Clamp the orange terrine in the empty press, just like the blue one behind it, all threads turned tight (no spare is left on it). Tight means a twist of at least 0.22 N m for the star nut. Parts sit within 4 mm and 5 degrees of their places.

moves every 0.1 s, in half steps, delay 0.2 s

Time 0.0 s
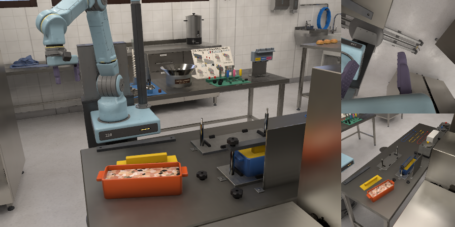C519 R402559511502599489443492419072e422485592

hold
R508506488499498497500
R523516472498496495500
R539528450494490492500
R554538432493484485466
R562544422492480480500
R562546420491476478500
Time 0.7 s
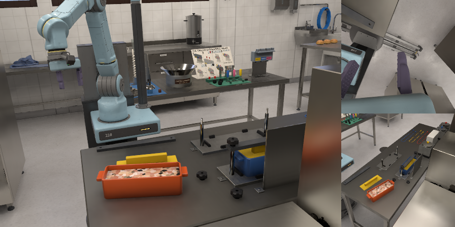C519 R408563503507599486447492416070e422486587

R564544423490474473500
R561540424491474471500
R560540426491474471500
R562540429493474472500
R562538429494474470500
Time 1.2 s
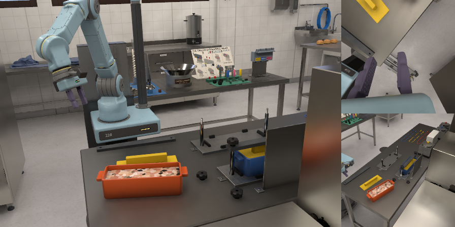C519 R425575482533593484465496406038e419494567

R559538430496474471500e468562416
R560540426497474471500e470574413
R561542424497474471500
R564542423499476474500
R561542424500480477500
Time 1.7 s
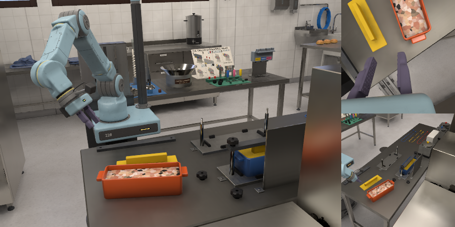C519 R441586463559581492488499401038e412509544

R553536436502486482500
R540530453502490488500
R522514474
R510506489499498497500
hold
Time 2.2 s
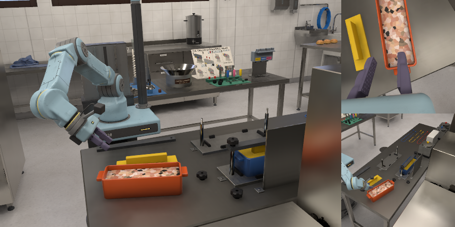C519 R455595446571570502503501400038e413534524

hold
R502500501
R515510501
R532522499
R552536497
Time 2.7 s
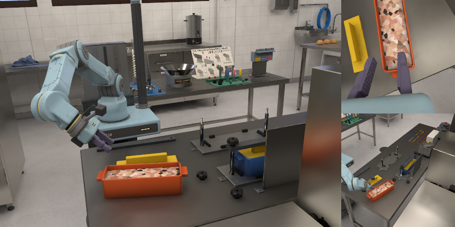C519 R456596446572569502503500400038e414536522

R566546498
R575554499498502499500
R571556498
R556554499
R537548496
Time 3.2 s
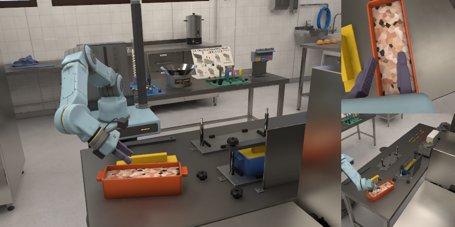C519 R472607445572569501502499400038e421540519

R520538497
R506528494500500500534
R498514493
hold
R501500498
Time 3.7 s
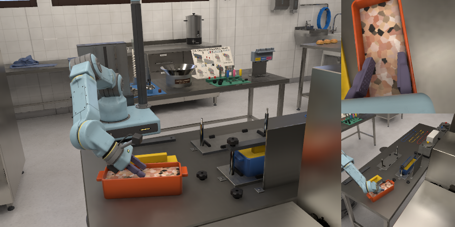C519 R479618444572569501502500400045e426548516

hold
hold
hold
hold
hold
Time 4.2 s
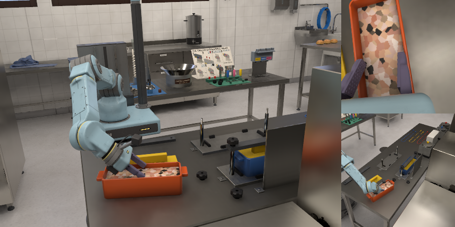C519 R479618443572569501502499400058e426549515

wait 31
R500488500
R503474503
R514458514
R529446527500498500500
R546444544
R560444558503496499500
R568444567503494499500e520440535
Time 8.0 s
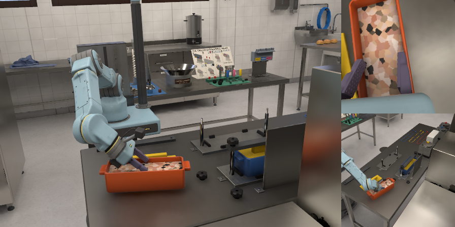C519 R482612446572570501503498400059e428543518

R568446567503494499500
R568446567503494499500
R568448567503492499500
R569450567503492499500
R569450567503492499500
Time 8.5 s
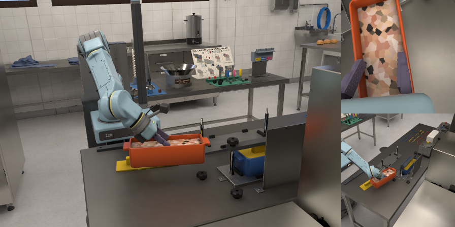C519 R500600462572570503507498400059e434527527

R569450569504492499500
R569454569504492499500
R571454570503492497500
R571456568503492499500
R569458567503492499500
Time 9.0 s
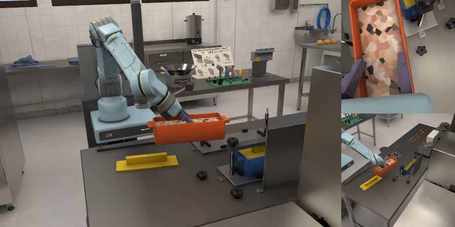C519 R520589480571570509514498401059e443517537

R571460570503492499500
R572460572503492499500
R574464573503492499500e531488526
R574470573504492499500
R573474570504494499500
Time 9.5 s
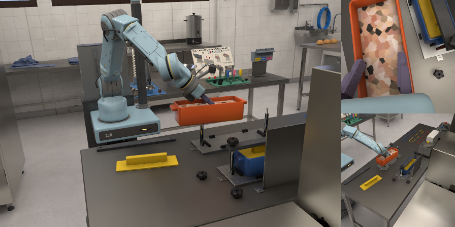C519 R540580499570570514521498402059e453511547

R573484570503494499500
R573498570503494499500
R564520563503494499500
R553540553503494499500
R532558535504494499500
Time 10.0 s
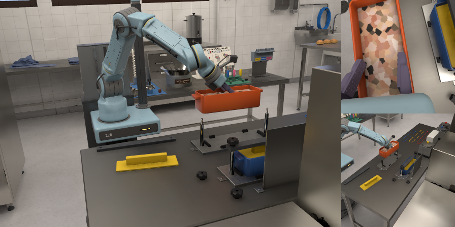C519 R561576518570569518526498404059e464510553

R515566518
R502556505
R497536503502498501500
R494514500
hold
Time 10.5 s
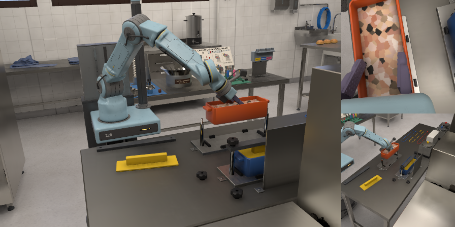C519 R571592527569569520530498404059e472517550

hold
hold
hold
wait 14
R496514501
R496534501504500499500
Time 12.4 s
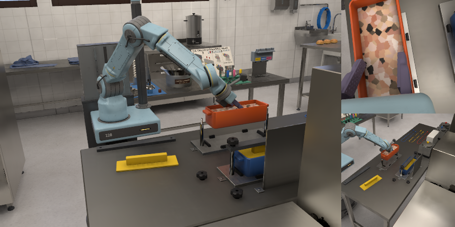C519 R570595527569569521530498405059e472518549

R494546498
R494540498
R494542500
R496540501504498499500
R496530501
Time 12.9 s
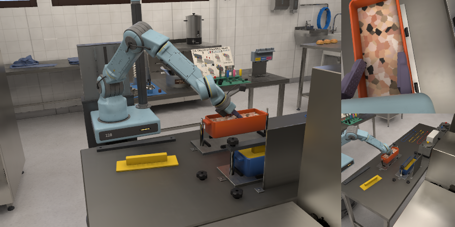C519 R570606526569569521530498405059e473524544

R496516501
R495512502
R497512503e494512487
R497504501
hold
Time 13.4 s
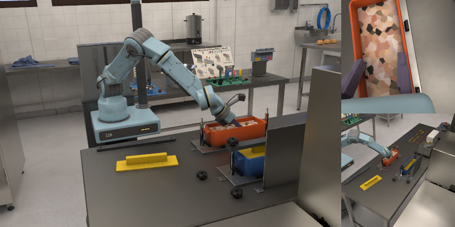C519 R570615526569569522531499405059e474530540

hold
hold
R497500503503500499490
R495500507503500499490
R497500503502500501487
hold
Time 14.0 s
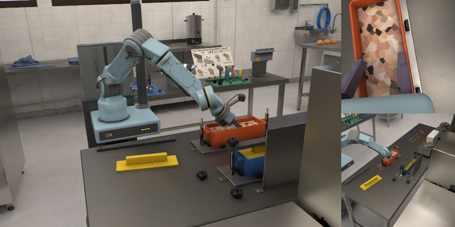C519 R570615527569569522531500405055e473531539

hold
hold
hold
hold
R498476499
R494450498500502500500
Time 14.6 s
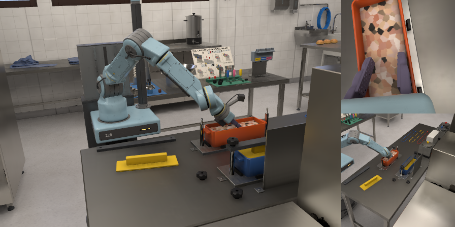C519 R569615527569569523531500405042e473530539

R476426491
R454420479500504500500
R429430466499504502500
R414450461499504502500
R405474456499506502500
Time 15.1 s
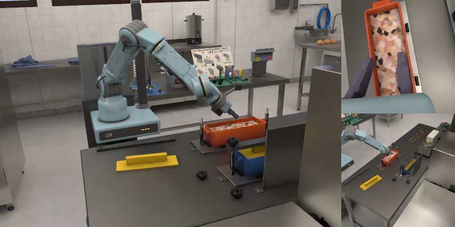C519 R564601525570569521529500404042e468520544

R399488451499506502500
R398502453499506502500
R400512452499506502500
R400522454499506502500e435500481
R400528452499506502500
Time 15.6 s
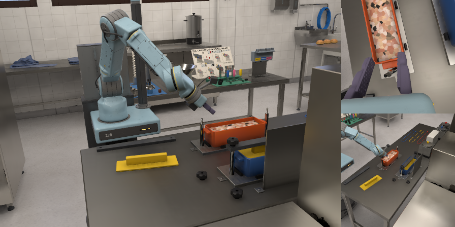C519 R538594513569570517524500403042e450511545

R402534452499508502500
R404538455499508502500
R403544455499506502500
R405546456499504502500
R411552458501504503500
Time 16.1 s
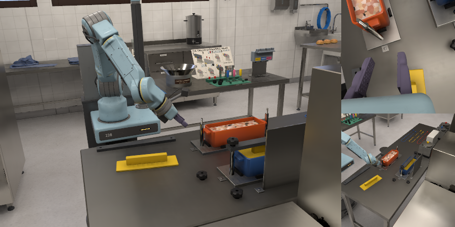C519 R512602500569571512518499402042e434513540

R422552464500504500500
R442552473500504500500
R466542483
R487524493
hold
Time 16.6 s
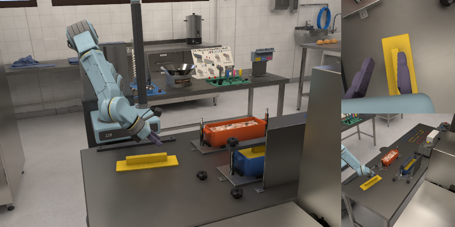C519 R489615490569571509514500401042e422520532

hold
hold
R482508498
R465518496e472510494
R463532497e469520487
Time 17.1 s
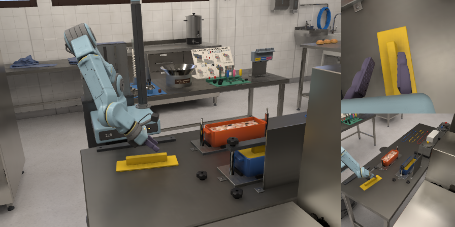C519 R488618489569572509514500401042e421522531

R475542499e476528483
R485540501e485526484
R494530504500502500460e491518488
R498516506499502502460e496508494
R500506506500500500460e498502499
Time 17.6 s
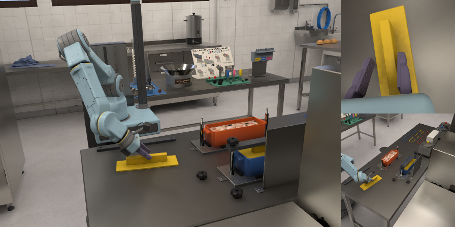C519 R480627489569572509514500401042e414528527

hold
hold
hold
hold
hold
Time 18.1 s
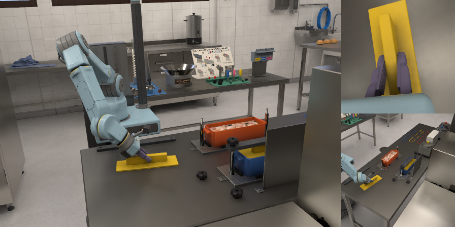C519 R480629490569572509513499401017e414529527

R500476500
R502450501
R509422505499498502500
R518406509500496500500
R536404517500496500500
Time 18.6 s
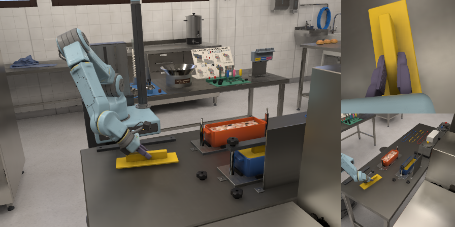C519 R480624490569572509513499401017e415525529

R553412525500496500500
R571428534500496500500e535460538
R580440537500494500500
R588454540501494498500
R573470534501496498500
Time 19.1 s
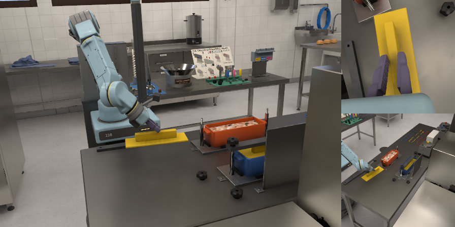C519 R492600495568572511517499401000e423510542

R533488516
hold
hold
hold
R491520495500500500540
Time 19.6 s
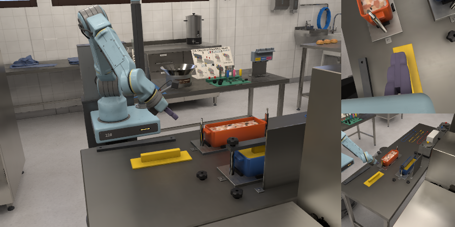C519 R506593502569572513519500402000e431507546

R483542490500498500540
R472566484500498500540
R464582481500496500537
R461592480500496500500
R463592478499496502500
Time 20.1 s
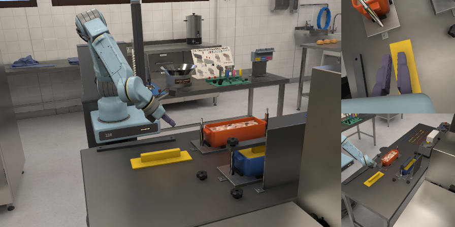C519 R502602500568572514520499402018e429511541

R471582485499496502500
R480570491
R488552498
R495536502500500500460
R500516506500500500460
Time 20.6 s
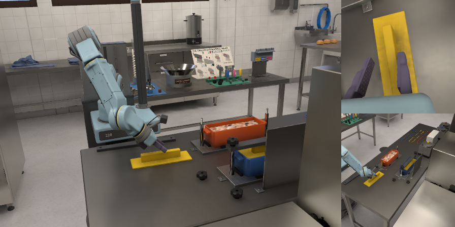C519 R494624495567572516524499403042e424526528

R500506506500500500460
hold
hold
hold
hold
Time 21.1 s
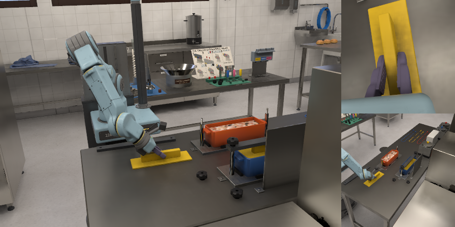C519 R493629496568572516524499403018e423529526

hold
R500478500
R502452501e498468523
R505426504500498500500
R509410503
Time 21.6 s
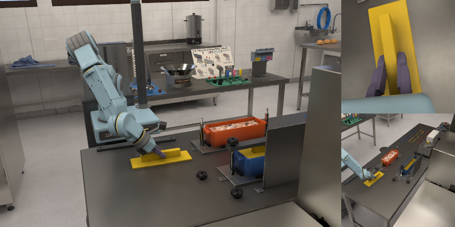C519 R493628496568572516524499403017e423528526

R520400509
R529402515500498500500
R542406519
R553414523
R568426530500498500500
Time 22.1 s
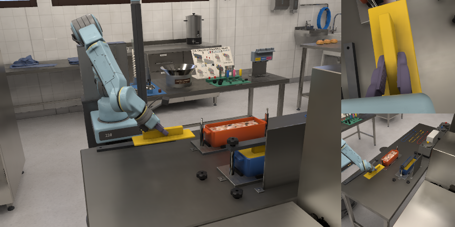C519 R497604498567572517525499403017e426513539

R576438536501496498500
R584454538
R588468540500498500500
R593480544500498500500e545500510
R595490544500498500500
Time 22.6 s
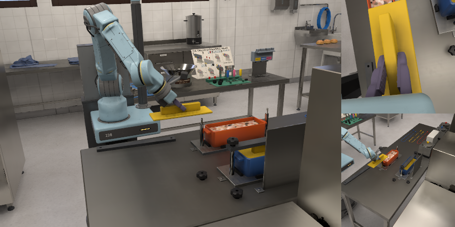C519 R516586507567572519527500404017e437505549

R592502541500498500500
R592510541
R592518541500498500500
R589524542
R589532542501498498500
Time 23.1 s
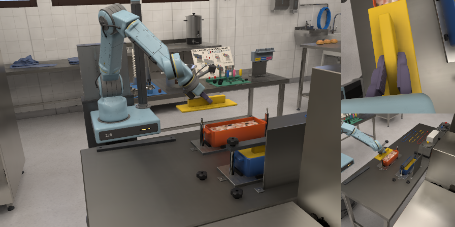C519 R541584518567572520529500404017e451507551

R585540541
R575552535500498500500
R562558528
R539556516
R517544506
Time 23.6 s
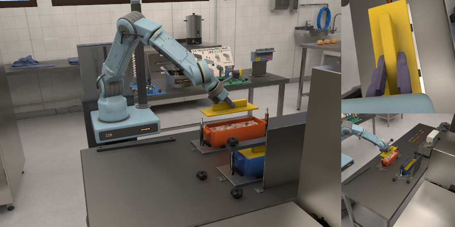C519 R565594529566572521531500405017e468515550

R502524501
hold
hold
hold
R498518499
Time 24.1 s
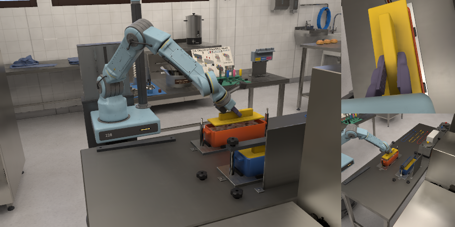C519 R570604532566572521531500405017e474521547

R497534501498498499500
R498532499
R498522499
R498518499
R500518500
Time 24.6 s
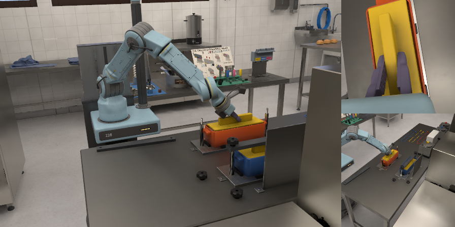C519 R570610532566572521532499405017e475524545

R500510500
hold
hold
R501502498500500500517
R502502494
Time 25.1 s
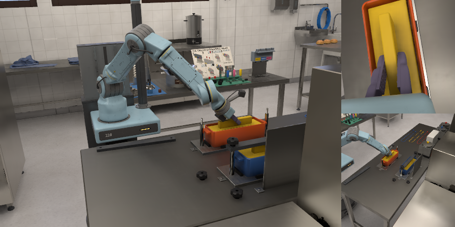C519 R570612531566572521532499405017e475526543

hold
hold
hold
hold
hold
hold
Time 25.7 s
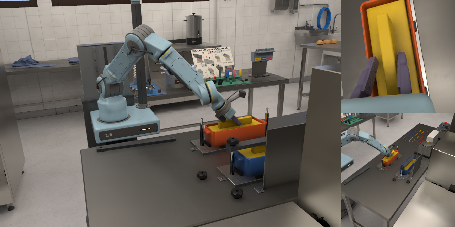C519 R570613531566572521532499405034e475527543

R500476500e492488506
R496454501
R468446501
R439456504499502502500
R412472503
R396488505499504502521
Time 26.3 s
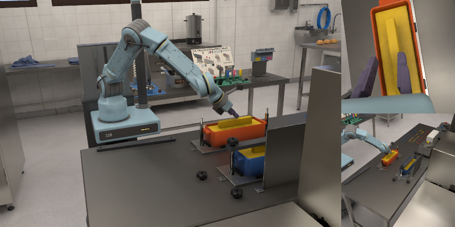C519 R566604531566572521531499405034e471521545

R388504505
R388512505501504503500
R390518503501504504500
R390524505
R392528506499502504500e414496484
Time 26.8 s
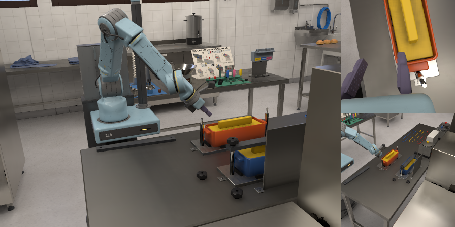C519 R537603532566573518528499404055e450511546

R392532504499504504500e412502484
R394534505501504503500
R394538505501504503500
R399540504
R407542505499502502500
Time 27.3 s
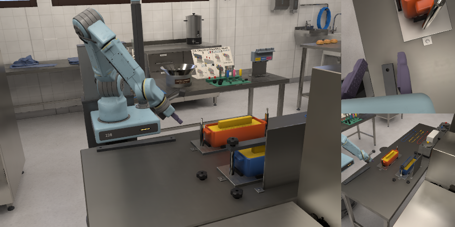C519 R508611534564575516525499403055e427510542

R429540502499502502500
R455534501
R480520501
hold
hold
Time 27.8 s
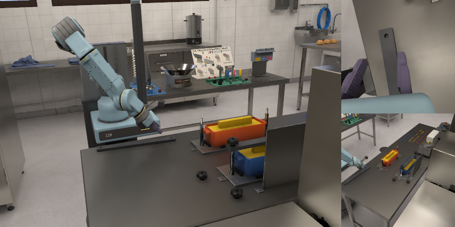C519 R489621534564576515523499403055e408517537

hold
R479506494
R455514490
R429518483
R416524481
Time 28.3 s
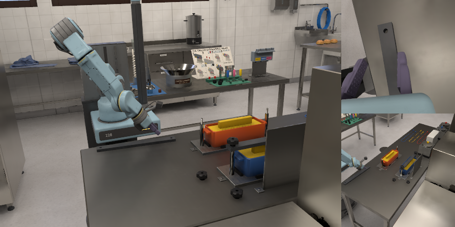C519 R486622534563576515523499403055e407518537

R419530482
R435534485
R464532494
R485528501499500502460
R496518505499500502460
